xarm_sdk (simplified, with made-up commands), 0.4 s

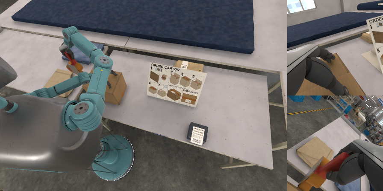R 523 91 1186, -2 6 -100, 25 97 5, 16, tips 14 31 125, 20 62 125, 3 63 125. L 471 -155 979, -6 -51 -86, -97 25 -8, 96, tips 15 14 121, 22 -105 124, 4 -107 125. Base. Camera -150 -528 1850, 48 12 -87, 6 -99 -11
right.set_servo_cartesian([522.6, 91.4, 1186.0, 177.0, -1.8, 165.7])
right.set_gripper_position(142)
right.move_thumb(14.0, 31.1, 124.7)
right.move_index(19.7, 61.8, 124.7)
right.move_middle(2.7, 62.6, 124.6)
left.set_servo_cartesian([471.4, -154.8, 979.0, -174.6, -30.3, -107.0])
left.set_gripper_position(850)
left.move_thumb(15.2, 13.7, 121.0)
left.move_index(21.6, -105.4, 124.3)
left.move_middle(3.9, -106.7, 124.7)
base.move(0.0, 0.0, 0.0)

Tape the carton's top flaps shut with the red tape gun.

right.set_servo_cartesian([512.3, 48.7, 1198.5, 164.7, -1.6, 165.8])
right.set_gripper_position(4)
right.move_thumb(16.0, 64.1, 110.4)
right.move_index(19.8, 42.8, 117.3)
right.move_middle(4.4, 46.5, 117.6)
left.set_servo_cartesian([469.1, -153.3, 970.9, -175.6, -29.9, -106.5])
left.move_thumb(10.6, 15.7, 120.3)
left.move_index(21.6, -105.5, 124.2)
left.move_middle(1.4, -103.6, 126.0)
base.move(0.0, -0.1, 0.0)
